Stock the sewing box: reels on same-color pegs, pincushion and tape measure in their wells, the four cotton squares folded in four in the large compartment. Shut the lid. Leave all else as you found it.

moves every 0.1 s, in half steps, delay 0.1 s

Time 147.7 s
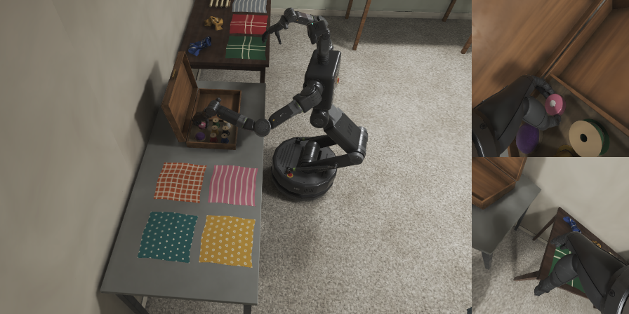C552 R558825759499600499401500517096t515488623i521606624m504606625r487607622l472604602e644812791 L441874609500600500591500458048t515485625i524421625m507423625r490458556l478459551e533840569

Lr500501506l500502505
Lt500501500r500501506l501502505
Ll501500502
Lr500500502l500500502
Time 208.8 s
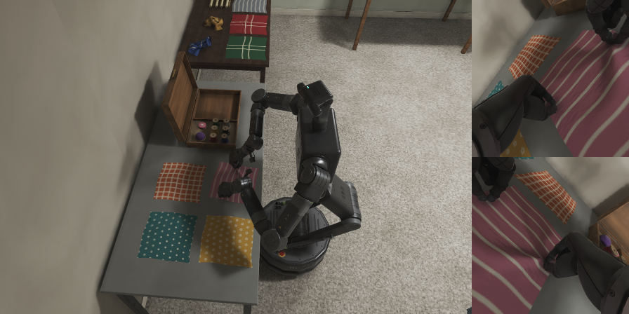C552 R496882531501600500400501498000t515539625i517552625m506544574r490540566l478539560e533823610 L484881484501600499587499451000t515460624i517447626m506456574r490460566l479461559e538844401

Rt499506500 L500504500t500494500
Rt500506500i501496499
Rt500506499i500499500 Li499502500
Rt500508497i501491497m500500499r500500499l500500499 L500502498t501492497i501507498m500500499r500500499l500500499
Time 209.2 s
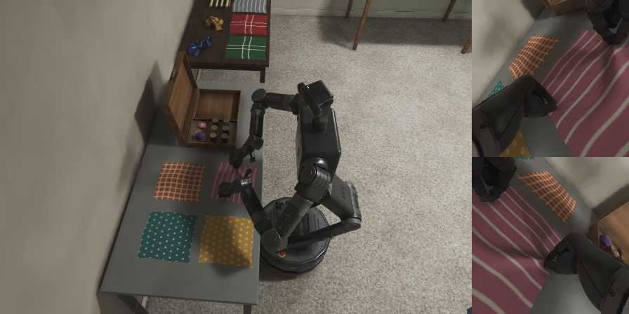C552 R496881531501600500400501498000t515542626i517553626m506544574r490540566l478539560e533823610 L484881484501600499587499451000t515459626i517448626m506456574r490460566l479461559e538844402

Rt501513495i502486495m500500497r500500497l501500497 Lt501486495i502514495m500500497r500500497l500500497
Rt502516494i503484494 Lt502484494i503516494
R500502502m500500497r500500497l501501497 Lt501484495m500500497r500500497l501500497
Rm500500497r500500497l501500497 L500502500m500500497r500500497l501499498
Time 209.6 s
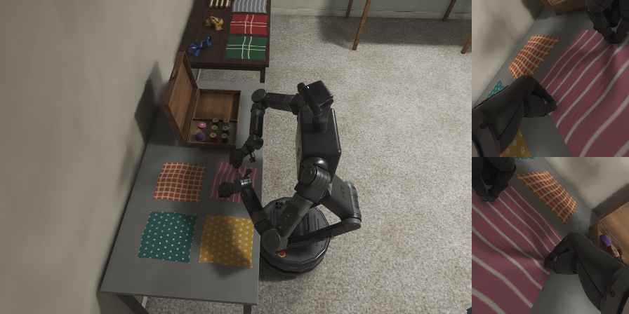C552 R496881531501600500400501498000t515541625i518550625m506544571r490540563l479539557e533823610 L484881483501600499587498451000t515458625i518449626m506456571r490460563l479461557e538844401

Rm500500497r500500497l500500498 Lm500500497l501499498
Rm500500497r500500497l500500498 Lm500500497r500500497l500500498
Rm500500497r500501497l500500498 Lm500500497l500500498
Rm500500497l500501498 Lm500500497r500499497l500500498
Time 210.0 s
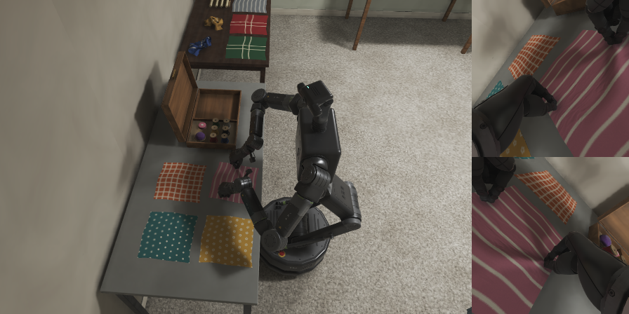C552 R496881531501600500400501498000t515541625i519550625m506544568r490540560l479540554e533823610 L484881483501600499587498451000t515458626i520449626m506456567r490460560l479460554e538844401

Rm500500497r500501498l500501498 Lm500500497r500499497l500499498
Rm500500497r500501498 Lm500500497
Rm500501498l500501499 Lm500499498r500499498l500499499
Rr499501499l500501499 Ll500499499
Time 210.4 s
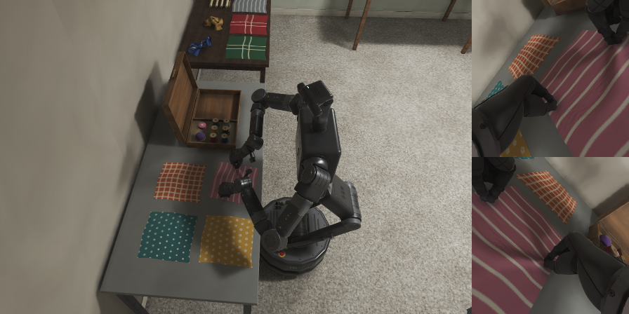C552 R496881531501600500400501498000t515541625i519550625m506544563r490541557l478541552e533823610 L484881483501600499587498451000t515458626i520449626m506456563r490459557l478459552e538844401

Rm500501499r499501499 Lr500499499
Lr499498499
Rr500501499
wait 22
R500498502 L500498500
R500492502 L500494500
R500488500 L498488500
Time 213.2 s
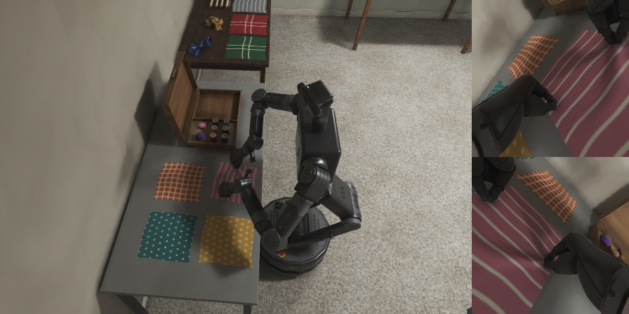C552 R496881531502600500400502498000t514541625i519550625m506545563r490543556l478542551e533823610 L484881483501600499587498451000t515458625i520449626m506455563r489457556l478458551e538844401

R500488500 L500488500
L502490500
hold
Lt501499499i497500500m500500502r500501502l501501502
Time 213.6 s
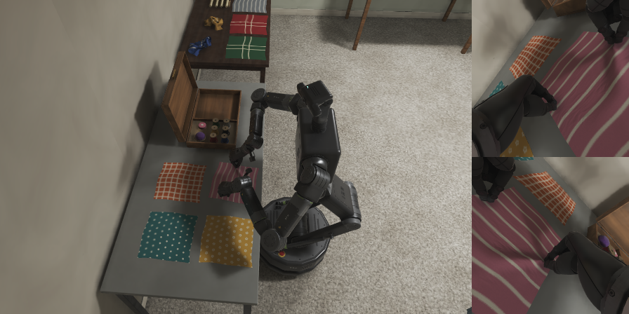C552 R496880531502600500400502498000t514541625i519550625m506545563r490543556l478542551e533822610 L484880483501600498587498451000t515457625i520449626m506455563r489457556l478458551e538843401

Rt501502499i498501500m500499502r500500502l501499502 Lt500500499m500501506r500502505l501502505
Rm500499506r500498505l501498504 Lt500498498i498502499m500501507r500502507l501502506
Rm500499508r500498507l501498506 Lt500496498i500504499m500501506
Rt501501499i499503501r500499502l500499502 Lt500498499i500501500r500500502
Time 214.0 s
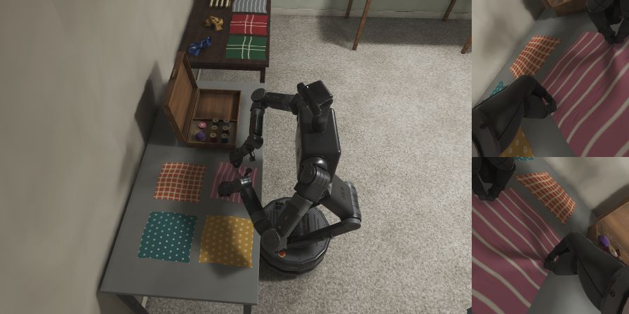C552 R496880531502600500400502498000t514539626i517550625m506544568r490541561l479540555e533822610 L484880483501600499587498451000t514459625i517448626m506456570r490459562l479461557e538843401

Rt500487501i498517503m500500504r500500502l500500502 Lt500514501i499486502m500500503r500500502l500500502
R502498500t501474501i498532502m500500504r500500502l500500502 Lt501529501i499471502m500500503r500501503
Rt500466499i498539499r500500502 L504498500500498500500t501537499i499462499l500500502
R502496498500498500500t500474498i499527498r500500502 L506498499
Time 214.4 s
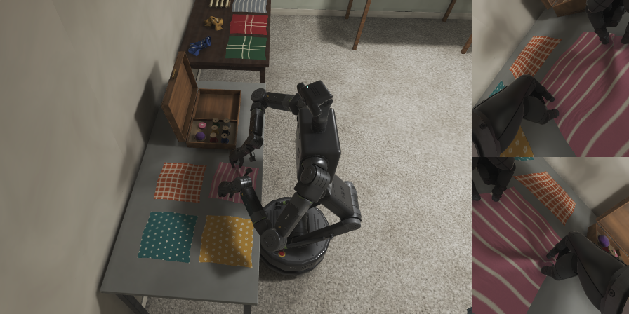C552 R496880531502600500400502498029t515516626i515577629m506544574r490541563l478539558e533822610 L484880483501600499588498452030t515485626i516423629m506457574r490460565l478461559e538844401

Ri500516497r500500502l500500502 L506498499
Ri500507497 L506498499
R502498500498498500500i500506497r500500502 L506498499500498500500t500501500
R502498498i500502498 L506498499
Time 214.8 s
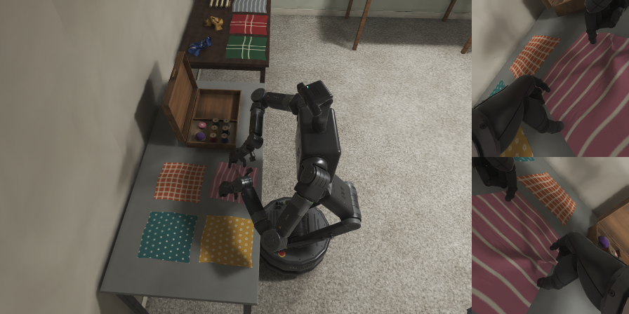C552 R496879531502600500400502497051t515502625i515590626m506544574r490541565l478539560e533822610 L485880483501600499588498452051t515498624i516408625m506457574r490460566l478461559e538844401

R504498500500498502500l501500500 L506498499
R502498498 L506498497500498502500
R502498500500498500500 L506498497
R502496498 L506496499502498500500
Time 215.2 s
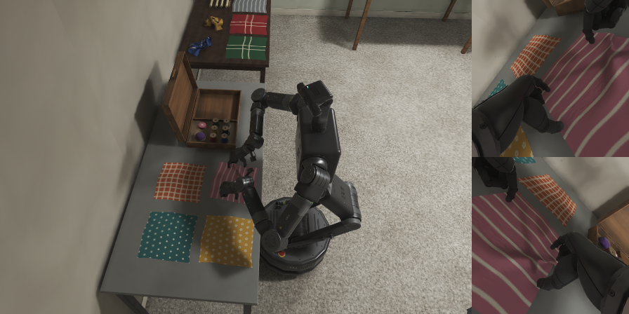C552 R496879531501600500400501495051t515501624i515591626m506544574r490541566l479539560e533822610 L486880483500600499589499454051t515498624i516408625m506457574r490460566l478461559e539844401

L506496499
R502498498500498500500 L506498499500498500500
R502498500 L506498499
R502498500 L506498499500498500500
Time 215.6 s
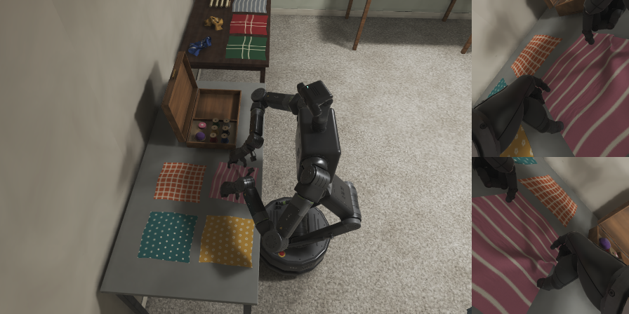C552 R496879530501600500400501494051t515501624i515591626m506544574r490541566l479539560e533822610 L487879483501600499589499455051t515498624i516408625m506457574r490460566l478461559e540844400

R502496500500498502500 L506498499
R502498498 L506498499
L506498499500498500500
R502502498 L506498499
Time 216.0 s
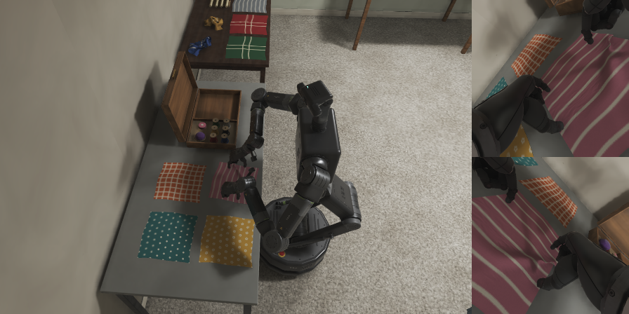C552 R496879530500600500400500493051t515501624i515591626m506544574r490541566l479539560e533822610 L488879483501600499590499456051t515498624i516408625m506457574r490460566l478461559e540844400

L506498499
R502502500 L504500500
R502502500 L502502500
L502504500
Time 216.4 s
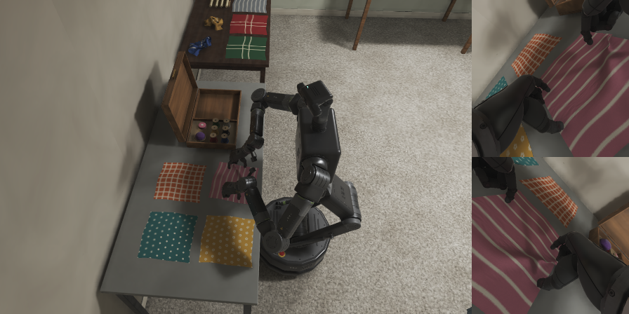C552 R497880530500600500400500493051t515501624i515591626m506544574r490541566l479539560e533823610 L488880482501600499590499456051t515498624i516408625m506457574r490460566l478461559e541845400

R500502500 L502504500
hold
L500502500
hold
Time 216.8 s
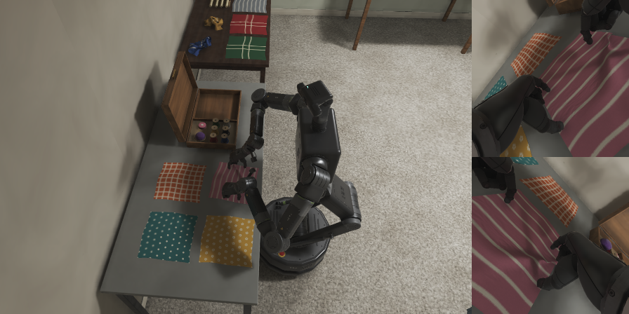C552 R496880530500600500400500493051t515501624i515591626m506544574r490541566l479539560e533823610 L488880482501600500590499456051t515498624i516408625m506457574r490460566l478461559e541845400

hold
L502498502
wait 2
R502500502
hold
R502502500 L502502500
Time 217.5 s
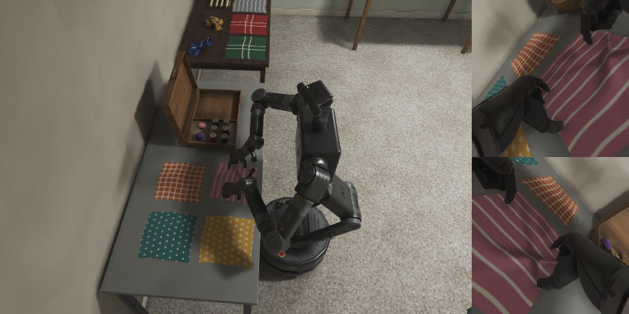C552 R496880530500600500400500493051t515501624i515591626m506544574r490541566l479539560e533823610 L488881482501600500590499456051t515498624i516408625m506457574r490460566l478461559e541845400

R500504500
R500504500 L500504500
R502504500 L500504500
R502504500 L502504500
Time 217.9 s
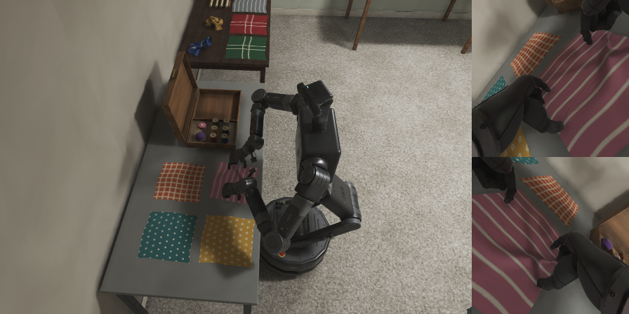C552 R496881530500600500400500493051t515501624i515591626m506544574r490541566l479539560e533824610 L488881482501600500590499456051t515498624i516408625m506457574r490460566l478461559e541845400

R502504500 L502502500
R500502500 L502504500
R500504500t500503500i500499500 Li499501500
Rt501507500i501494500m500500498r500500498l500500498
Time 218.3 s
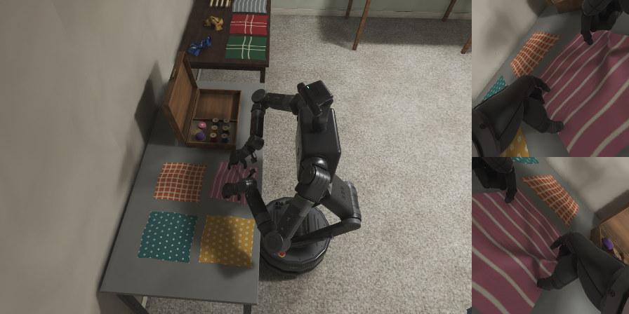C552 R496882530500600500400500493051t515501624i515591626m506544574r490541566l479539560e534824610 L489882482500600500590500456051t515498624i515407625m506457574r490460566l478461559e542845400

Rt501512500i501490500m500500497r500500497 L500502500
Rt501510500i501492500m500500497r500500497l501500497
Ri500494500m500500497r500500497 Li500502500
R502504502t500505500i500496500m500500497r500500497l501500498
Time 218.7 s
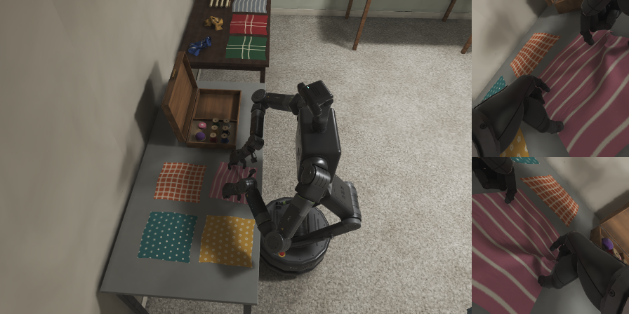C552 R496882530500600500400500493040t515509624i515585626m506544571r490541563l479539557e533824610 L489882483500600500590500456051t515498624i515407625m506457574r490460566l478461559e542845400

Rt500503500m500500497r500500497l500500498
Rr500501498l500501499 Li500502501
Rt500501500i500498500m500500501r500501500 Lt501500501
Rr500500502l500500501
Rm500500502l500500502
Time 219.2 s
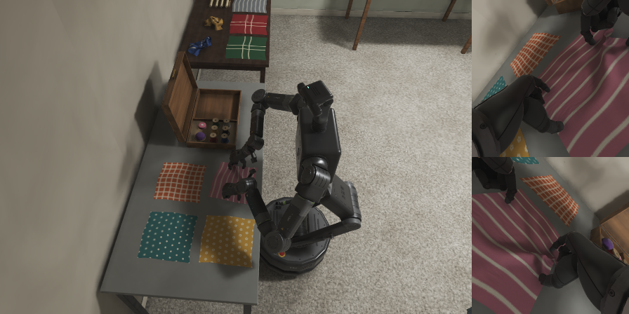C552 R496882530500600500400500493038t515511624i515584626m506544569r490541562l479540555e534824610 L489882483500600500590500456051t515498625i515408626m506457574r490460566l478461559e542845400

Ri500499500m500500502r500499502l500499502 Lt500497500i500503500
Rm500500502r500500502 L500504500500498500500t500492500i500507500m500500498r500500498l501500498
Rm500500502l500500501 Lt501488500i501511501m500500497r500500497
Rl500500501 L502504498500498502500m500500497l501500497
Rm500500501r500500501 Lt500493500i500506500m500500497r500500497
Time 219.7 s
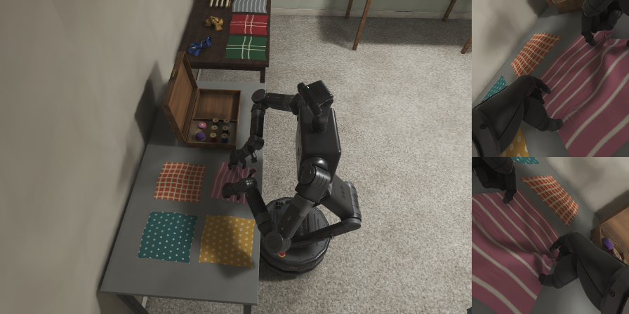C552 R496882530500600500400500493038t515511624i515584626m506544572r490541564l478539558e534824610 L489881483500600500590501457040t515491625i516415626m506457571r490460563l479461557e542846400

L502504498500500500500t500498499i500502499m500500497r500500497l501500498
Rm500500501 Lt500499500i500500499m500500497l500500498
Lt500497500i500501500r500499498l500499498
Rt500499500 Lr500499500l500499500
Lm500500501r500499501l500500501
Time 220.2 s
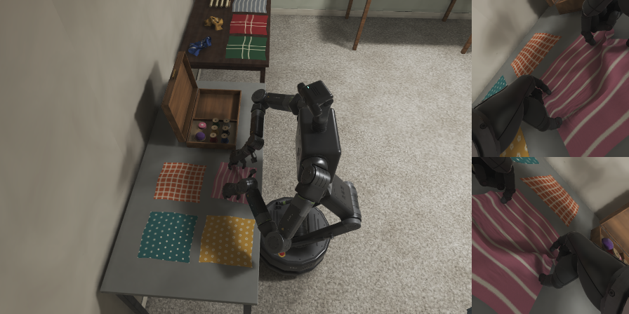C552 R496882530500600500400500493038t515511624i515584625m506544573r490541564l478539558e534824610 L489882482500600500590500456037t515489625i516417626m506457568r490459561l479460555e542846400

Rl501500501 Lt500498500m500500503r500500502l500501502
Li500500499r500500502
Lt500499500m500500503r500500502l501500502
Lr500500502
Lt500498500
